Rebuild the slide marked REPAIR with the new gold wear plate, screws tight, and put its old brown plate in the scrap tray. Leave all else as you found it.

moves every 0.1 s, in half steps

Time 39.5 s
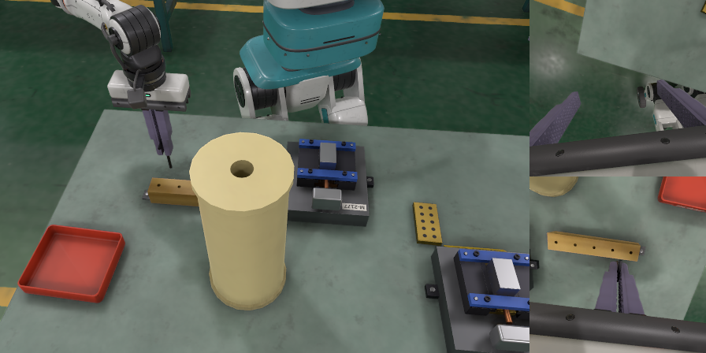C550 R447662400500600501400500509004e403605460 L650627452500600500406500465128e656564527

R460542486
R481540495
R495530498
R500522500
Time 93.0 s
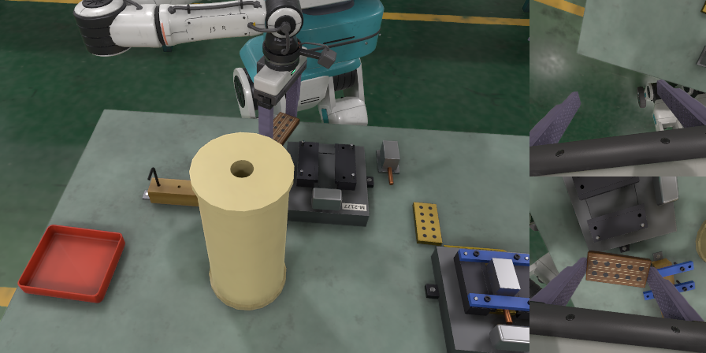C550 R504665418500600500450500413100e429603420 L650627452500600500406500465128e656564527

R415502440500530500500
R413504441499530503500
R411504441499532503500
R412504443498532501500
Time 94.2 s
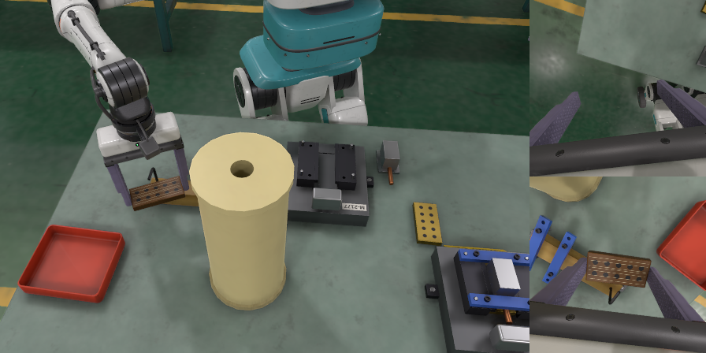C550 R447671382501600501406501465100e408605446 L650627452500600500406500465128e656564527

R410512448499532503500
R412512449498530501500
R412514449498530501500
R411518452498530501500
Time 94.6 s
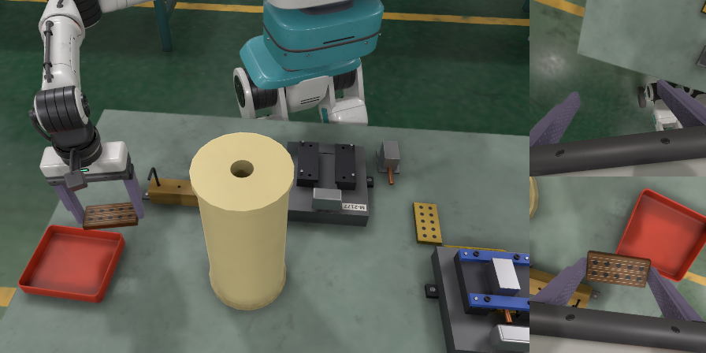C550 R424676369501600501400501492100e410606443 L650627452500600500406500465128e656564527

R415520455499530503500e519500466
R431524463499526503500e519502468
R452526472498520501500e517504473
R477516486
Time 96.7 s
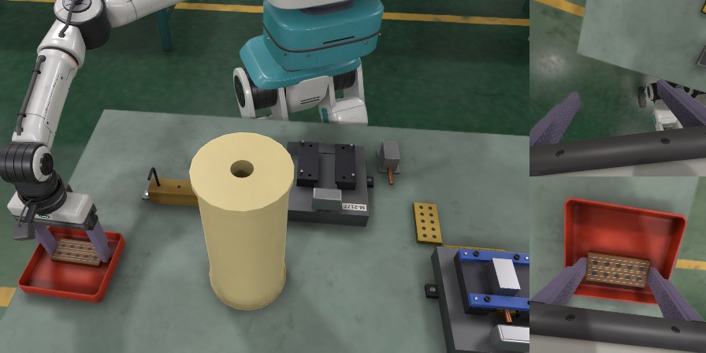C550 R408695362500600500401500513100e415610434 L650627452500600500406500465128e656564527

R500502500
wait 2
R500502500500500500510
R500502500500500500506
hold
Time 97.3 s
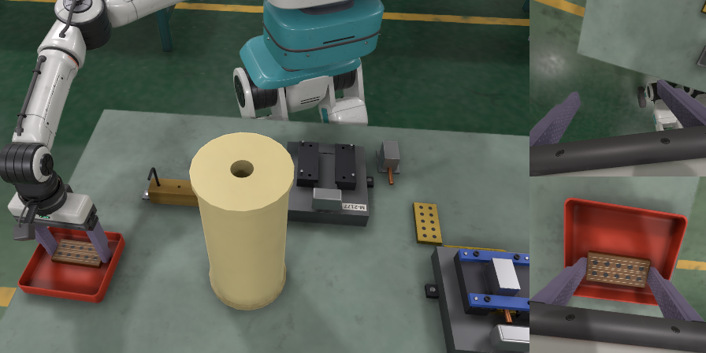C550 R408695362500600500401500513100e416610434 L650627452500600500406500465128e656564527

hold
hold
hold
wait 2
R500482500
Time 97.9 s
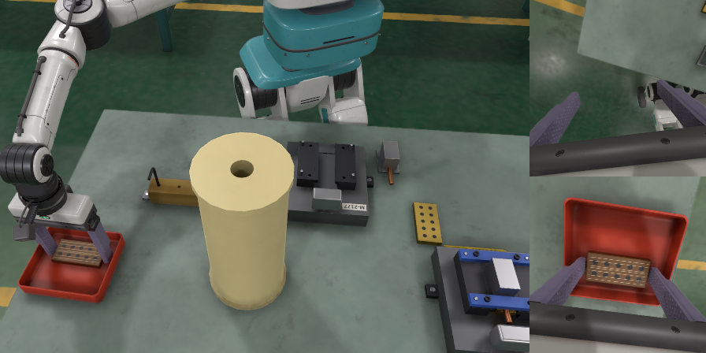C550 R408695362500600500401500513106e416610434 L650627452500600500406500465128e656564527

R500464500
R501452502
R503444503500498500506
R515434515500490500500
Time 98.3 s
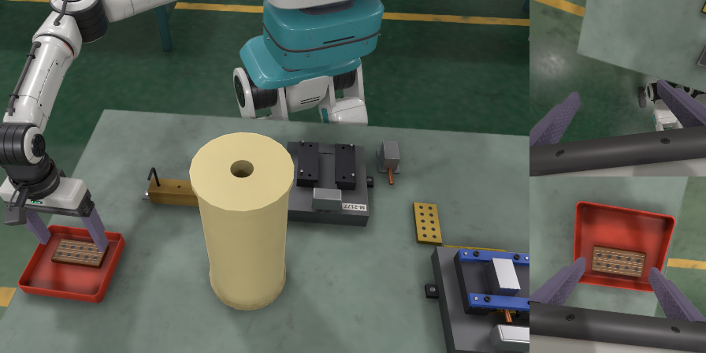C550 R408684362500600500401500512106e414608437 L650627452500600500406500465128e656564527

R533430532500482500500
R555440549500478500500
R572452559502476499500
R581464562502474499500
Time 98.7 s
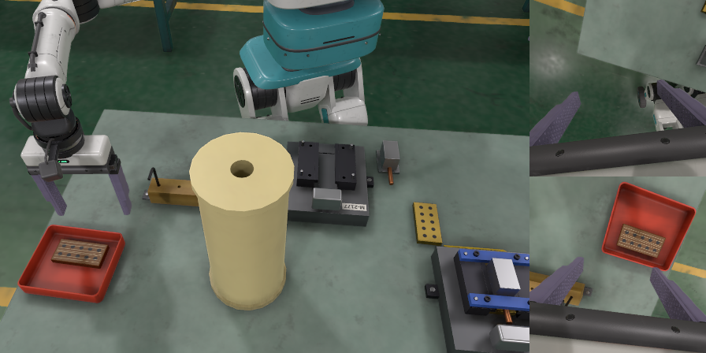C550 R421671374499600499400499494112e408605447 L650627452500600500406500465128e656564527

R588472561502474499500
R591480560502476499500
R594484555503476497500
R597488551503474497500
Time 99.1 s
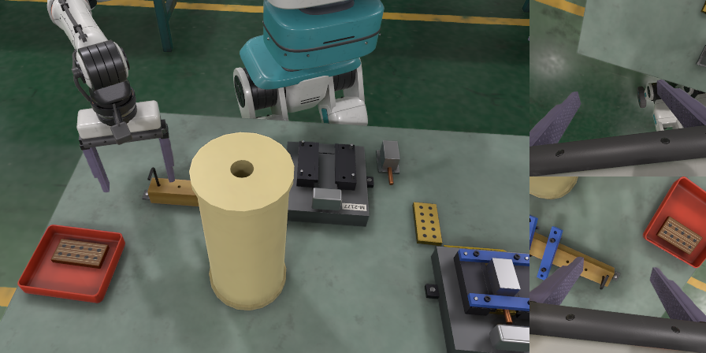C550 R441666386499600499403499475112e405604452 L650627452500600500406500465128e656564527

R602492549502474499500
R604494544502476499500
R605496539503476497500
R606498537504474498500
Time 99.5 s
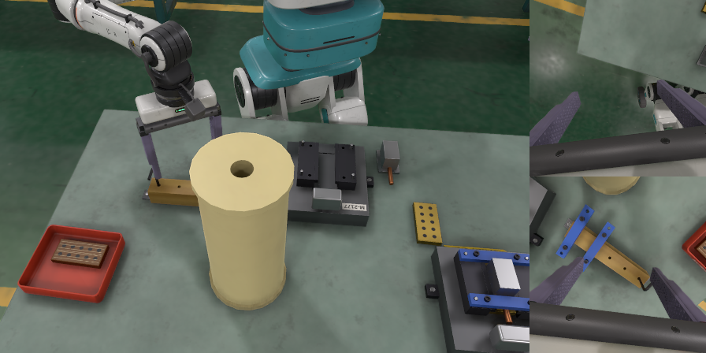C550 R464665396499600500410499457112e408604447 L650627452500600500406500465128e656564527

R606500532502474499500e533496439 Le501500502
R608502525501474497500e540492434
R606502521501476497500e551496429
R607504519502476499500e561500423
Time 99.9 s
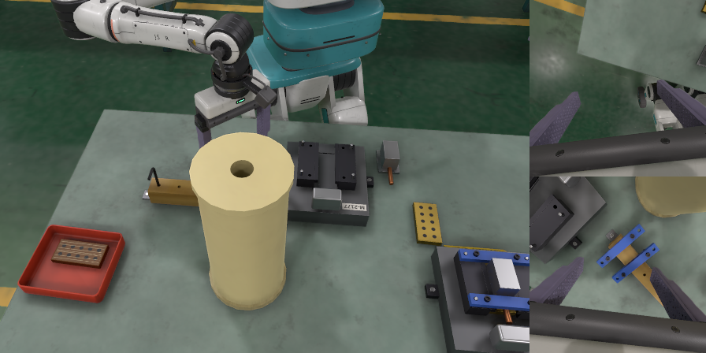C550 R488665401499600500420499440112e417604432 L650627452500600500406500465128e657563527

R609504514500474500500e572500423
R610508509499474498500e581498428
R609510503501476497500e587498434
R610510498501476497500
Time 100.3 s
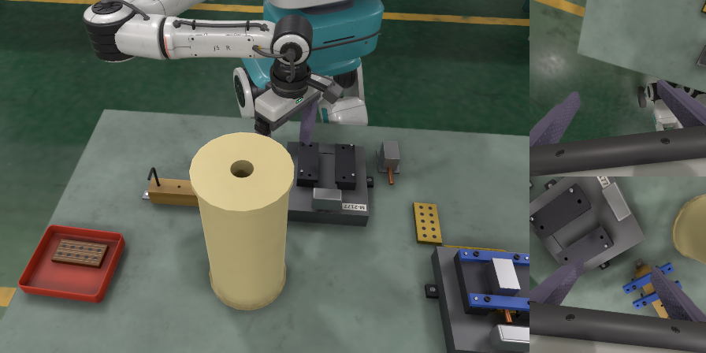C550 R513667403499600500433500426112e436603415 L650627452500600500406500465128e656563527

R609510497499476498500
R607512493499476498500
R608514488499474498500
R607516482499474498500
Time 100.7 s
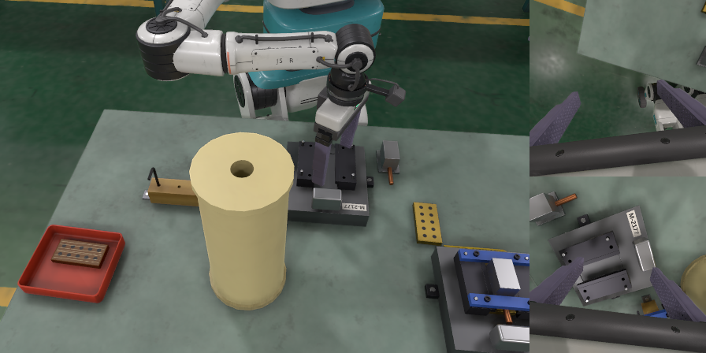C550 R534669401499600500447500415112e459605405 L650627452500600500406500465128e656563527

R605516476499476498500e599502483
R603518473499476498500
R604520468499474498500
R600522465499474498500
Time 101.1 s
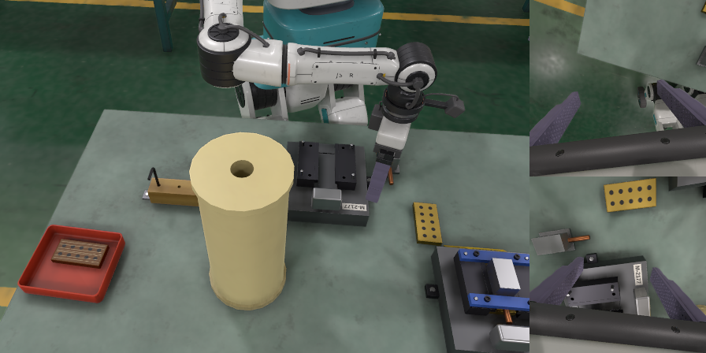C550 R557674396499600501464501407112e483606403 L650627452500600500406500465128e656564527

R599524462497476499500
R595528457497476499500
R590530455499476498500
R571534458498480496500
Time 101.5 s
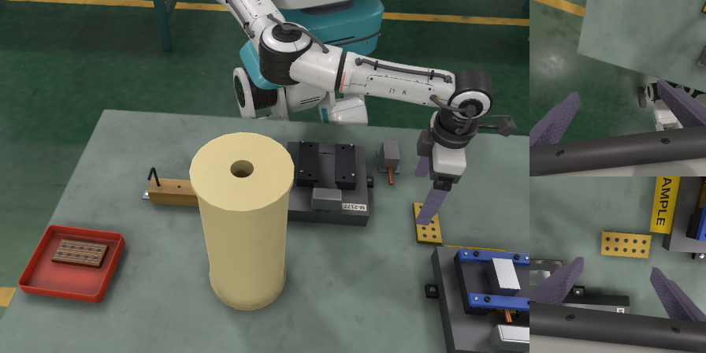C550 R581680386499600502484501401112e508610409 L650627452500600500406500465128e656564527

R551534466497484497500
R528522478497490499500
R509508490497496499500
hold
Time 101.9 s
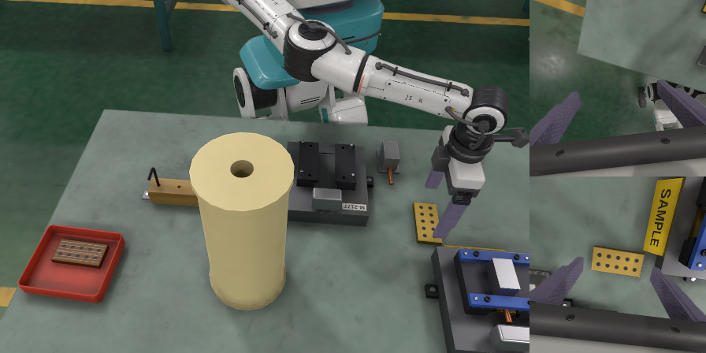C550 R586684383500600500491500400112e518612414 L650627452500600500406500465128e656564527

hold
hold
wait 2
R497502499
hold
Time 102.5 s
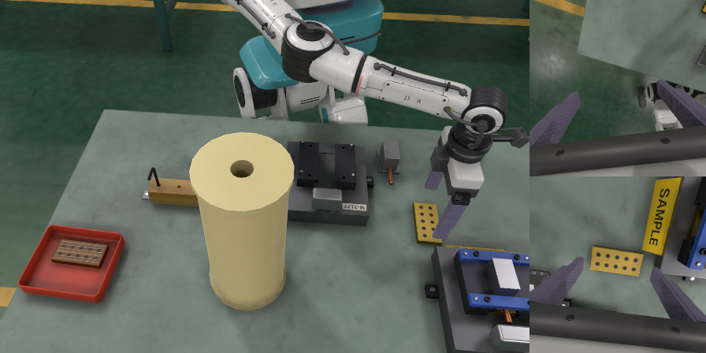C550 R586684383500600500490500400112e517612414 L650627452500600500406500465128e656564527

R499500498
hold
hold
R499520503500502500500
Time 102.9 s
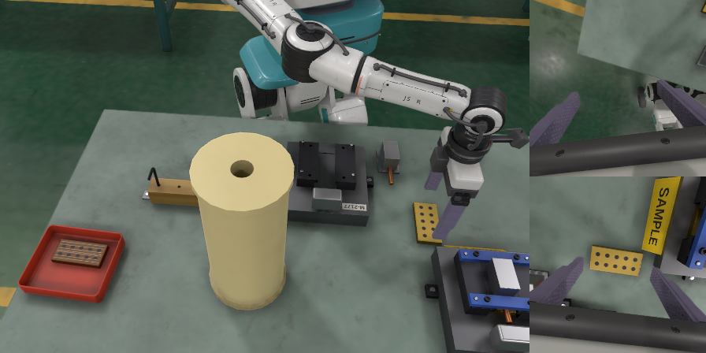C550 R585684382500600500490500400112e517612414 L650627452500600500406500465128e656564527

R497538503
R496548502
R498546501e504514505
R501534502e509510505
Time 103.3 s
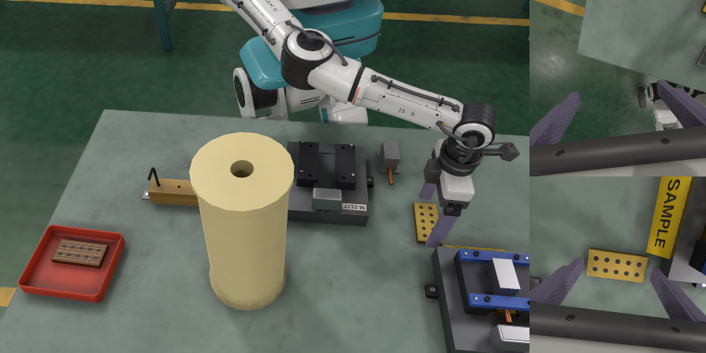C550 R585694383500600500489500401112e518616415 L650627452500600500406500465128e656564527

R502518499
hold
hold
R500500500500500500460
R500500500500500500460
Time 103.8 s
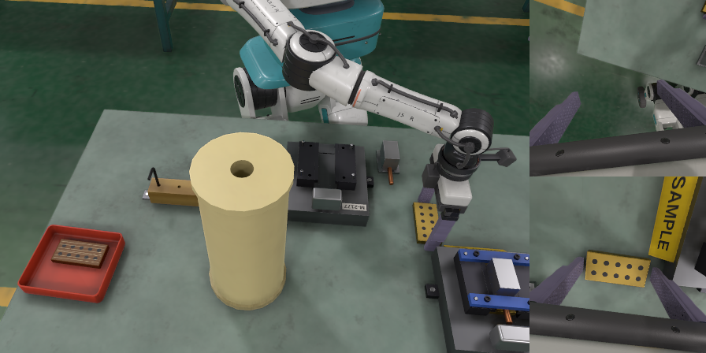C550 R585696383500600500489500401112e518617415 L650627452500600500406500465128e657563527

R500500500500500500460
R500500500500500500460
R500500500500500500490
R500500500500500500490
R500500500500500500490
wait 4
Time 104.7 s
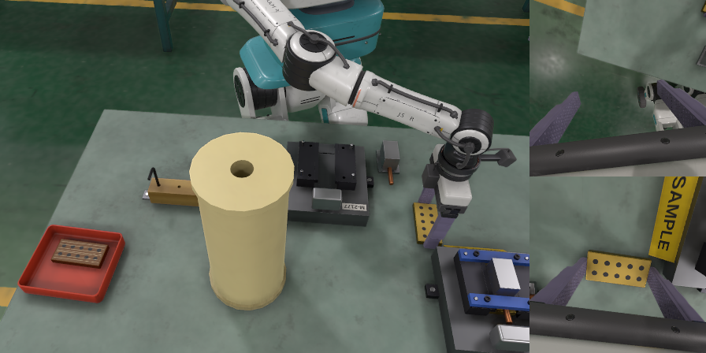C550 R585697383500600500489500401100e518618415 L650627452500600500406500465128e657563527

R500478500
R500454500
R502432499
R497424503
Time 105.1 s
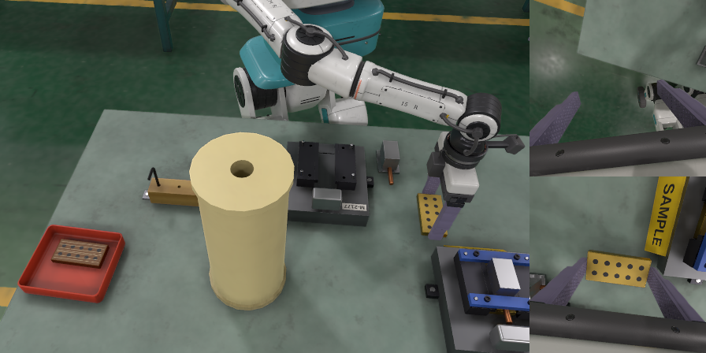C550 R585686383500600500489500401100e517614414 L650627452500600500406500465128e656564527

R479428524500502500500
R461442546e434470465
R446462563500502500500e421478465
R438476575e423486471
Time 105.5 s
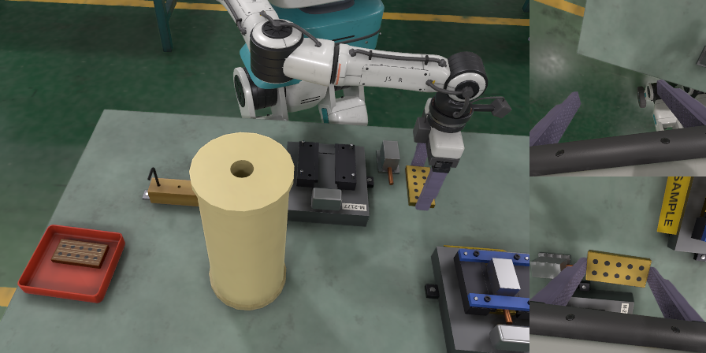C550 R576676394500600499488499401100e504607407 L650627452500600500406500465128e657563527

R435486579503502501500e426492478
R436488580
R436490580503502501500
R436492580
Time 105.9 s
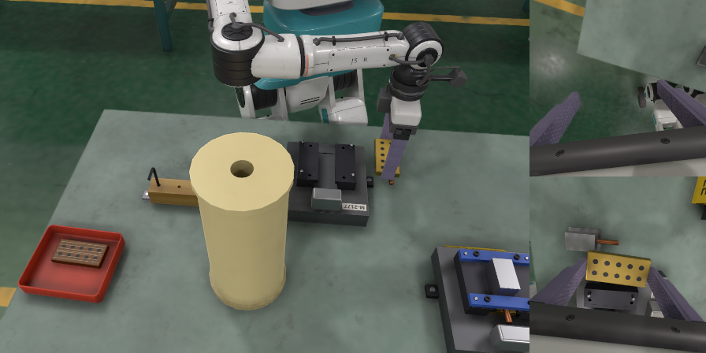C550 R562673411500600499487499401100e488606403 L650627452500600500406500465128e656564527

R436494580503502501500
R436496580
R434500581503502501500e456498499
R435504579503504501500e466498501
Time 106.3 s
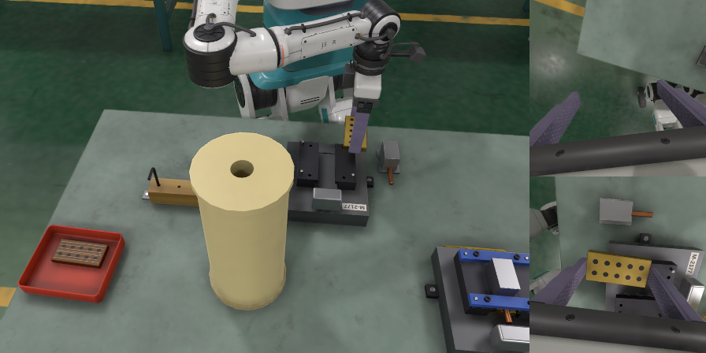C550 R549673427501600499485499401100e477606403 L650627452500600500406500465128e656564527

R437514578e473508502
R442526574e475518502
R459538553e486522502
R476544527501502502500
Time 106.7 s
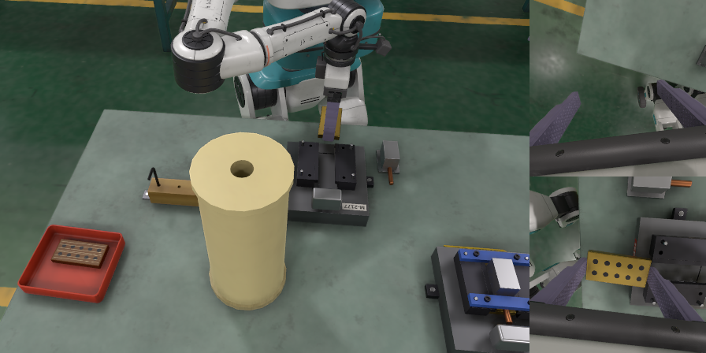C550 R536680442500600500484500401100e472610403 L650627452500600500407500465128e656564527

R489538505
R498528490
R501514491
hold
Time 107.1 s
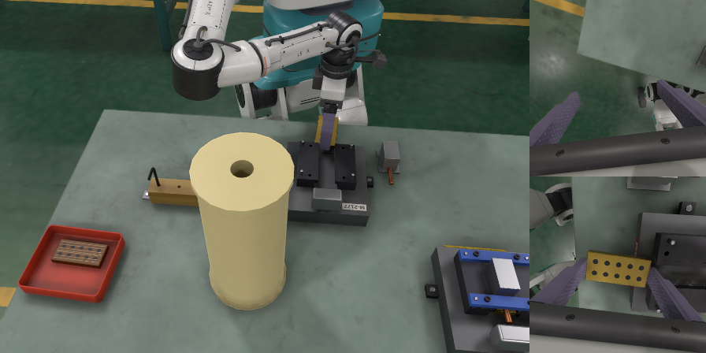C550 R536686441500600500483500401100e471613403 L650627452500600500406500465128e656564527

hold
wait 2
R500498494
R499498487
R504496490
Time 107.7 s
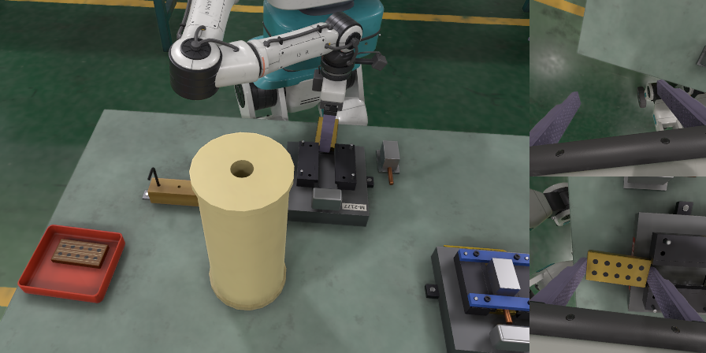C550 R535686439500600500483500401100e470613404 L650627452500600500406500465128e656564527

R508496494
R504498494500496500500
R498498490500494500500
R495496489499494498500
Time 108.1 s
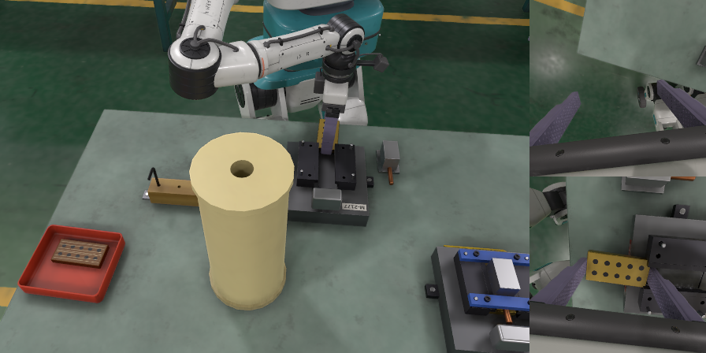C550 R536686438500600500486500401100e470613404 L650627452500600500406500465128e656564527

R496496491499494498500
R498498496500496500500
R499498498
hold
hold
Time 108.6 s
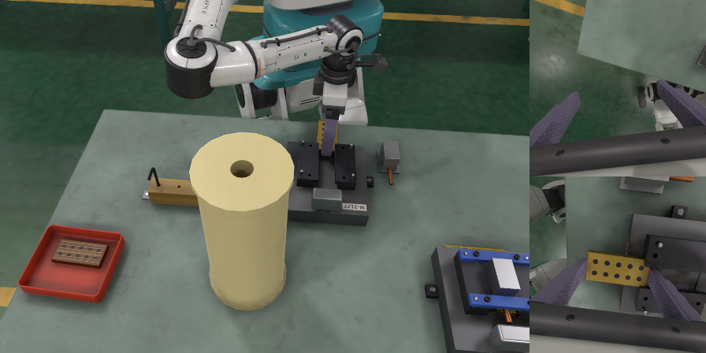C550 R536686437500600500488500401100e468613404 L650627452500600500406500465128e656564527

R497496488500496500500
R494496474500494500500
R493496457500496500500
R492498445
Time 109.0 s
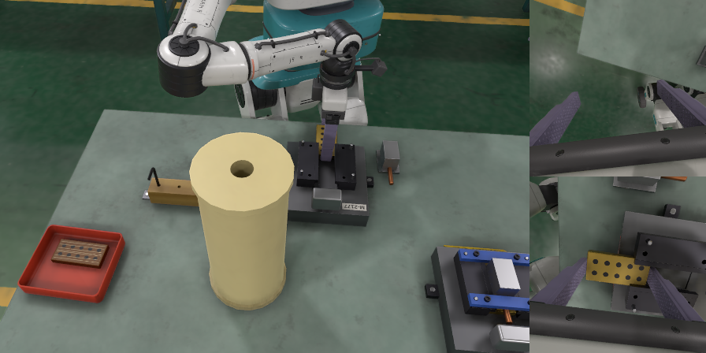C550 R534686431500600500492500400100e465612404 L650627452500600500406500465128e656564527

R495498440
R494496438
R495496446500500500500
R497500456502500499500
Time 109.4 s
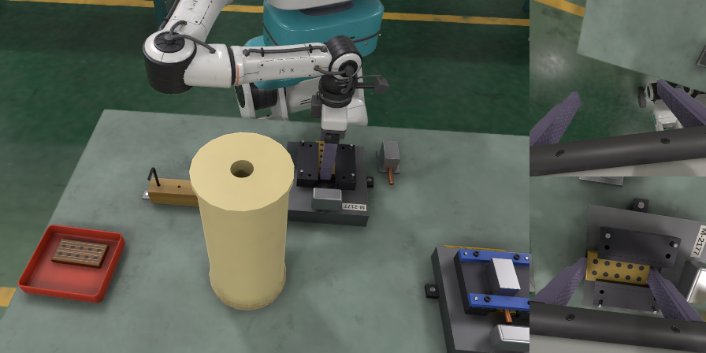C550 R533686418500600501492501400100e459612405 L650627452500600500406500465128e656564527

R499504472504500498500
R498504486e496496502
R498502490500500500500e500492500
R498500490
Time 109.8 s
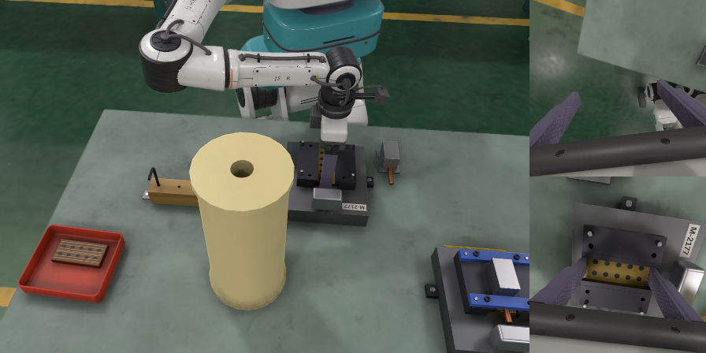C550 R533687414500600503492503400100e458611406 L650627452500600500406500465128e656563527

R500502494496500502500
R499502498494500500500
hold
R500500500
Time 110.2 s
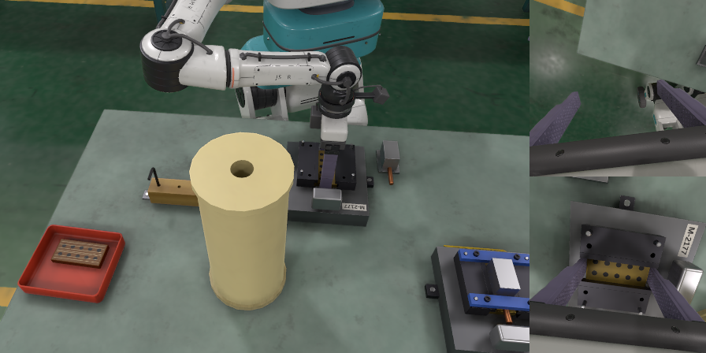C550 R533687413500600500492500400100e459611405 L650627452500600500406500465128e656564527

hold
hold
R500502500500500500510
R500502500500500500508
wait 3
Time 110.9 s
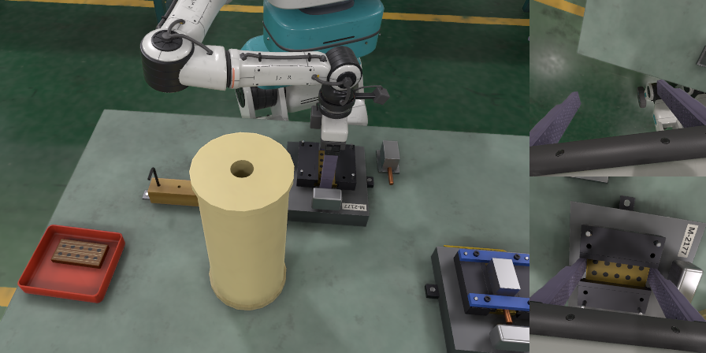C550 R533687413500600500492500400110e459611405 L650627452500600500406500465128e656564527

R500502500
hold
hold
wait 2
R500484500
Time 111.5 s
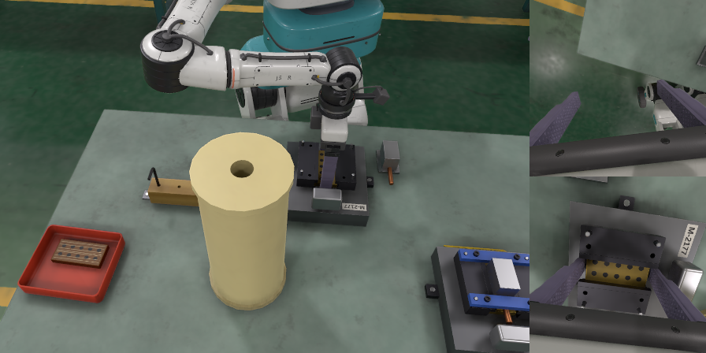C550 R533687413500600500492500400108e459611405 L650627452500600500406500465128e656564527

R500468500
R500456500
R496450500500506500460
R468454500500534500460
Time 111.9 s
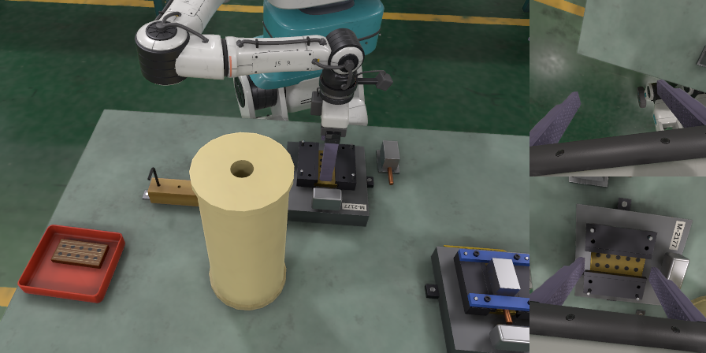C550 R532677413500600500487500401108e458607405 L650627452500600500406500465128e656564527

R440462496500562500460
R416478489500580500500
R404490481501588502460e405492543
R400496472501590502460e406494551
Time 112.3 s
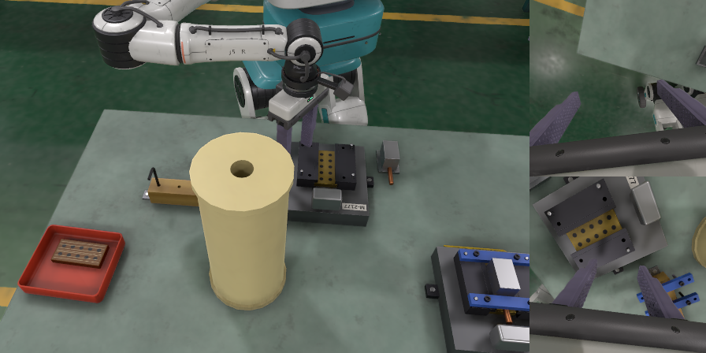C550 R512673410500600500431500428067e440605413 L650627452500600500406500465128e657564527

R403500464501592502500e414498555
R407504458501592502500e427500558
R412506454500588500500e440500553
R428510456500574500500
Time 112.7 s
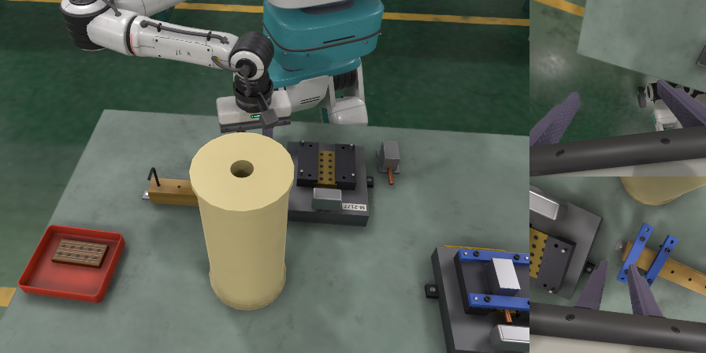C550 R492674400501600500401501488034e423605426 L650627452500600500406500465128e657563527

R450512462501556502500
R476508478501532502500
hold
R500500500498500501500
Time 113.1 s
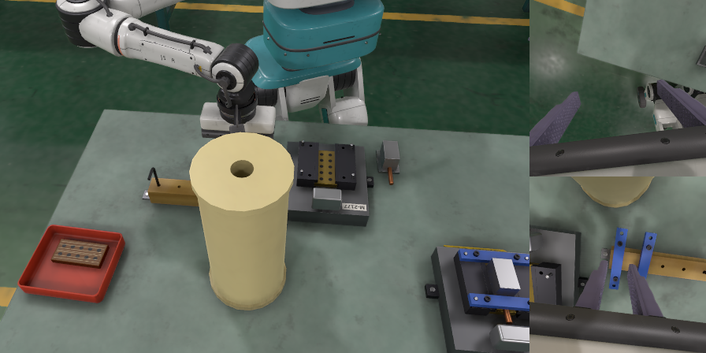C550 R488675396500600500400500508034e420605429 L650627452500600500406500465128e657563527

hold
R500504500
R500520500
R500536500
